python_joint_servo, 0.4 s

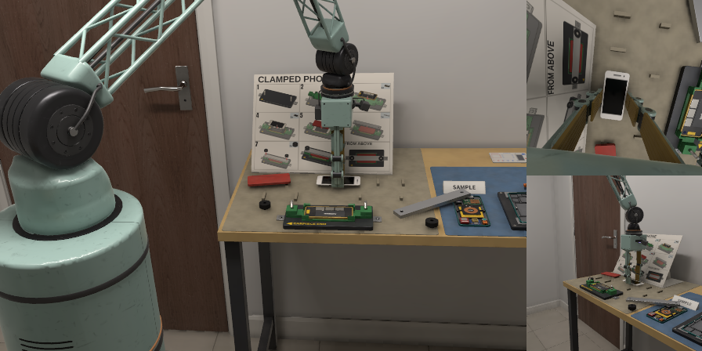R joints 35 57 96 0 28 -123, 710 -471 31, 0 0 -100, -100 2 0, 57. Torso joints 220. Base. Camera -931 -530 801, 89 15 -42, 14 -99 -6
arm.servo_j([0.606, 0.991, 1.667, 0.001, 0.483, -2.153])
arm.gripper.move(0.057)
torso.move(0.220)
base.move(0.000, 0.000, 0.000)

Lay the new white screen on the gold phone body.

arm.servo_j([0.606, 0.981, 1.671, 0.001, 0.488, -2.153])
arm.gripper.move(0.048)
